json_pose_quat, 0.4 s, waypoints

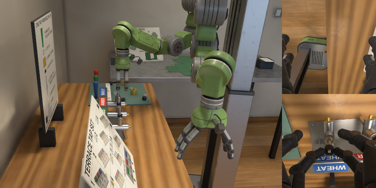R 418 84 174, 0 0 -100, -14 99 0, 58, tips 18 -51 147, 18 23 147, -18 15 147, -18 -15 147. L 115 596 188, 0 0 -100, 99 13 0, 126, tips 18 74 147, 18 -74 147, -18 -74 147, -18 74 147. Base. Camera 278 1280 648, 4 -92 -39, -100 -6 4
{"right": {"position": [0.418, 0.084, 0.174], "rotation": [0.000, 0.070, -0.998, 0.000], "gripper": 0.058, "thumb": [0.018, -0.051, 0.147], "index": [0.018, 0.023, 0.147], "middle": [-0.018, 0.015, 0.147], "ring": [-0.018, -0.015, 0.147]}, "left": {"position": [0.115, 0.596, 0.188], "rotation": [0.000, -0.659, -0.752, 0.000], "gripper": 0.126, "thumb": [0.018, 0.074, 0.147], "index": [0.018, -0.074, 0.147], "middle": [-0.018, -0.074, 0.147], "ring": [-0.018, 0.074, 0.147]}, "base": [0.000, 0.000, 0.000]}

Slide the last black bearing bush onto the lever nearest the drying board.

{"right": {"position": [0.418, 0.084, 0.153], "rotation": [-0.001, 0.070, -0.998, 0.000], "index": [0.018, 0.023, 0.146], "middle": [-0.018, 0.009, 0.145], "ring": [-0.018, -0.010, 0.145]}}
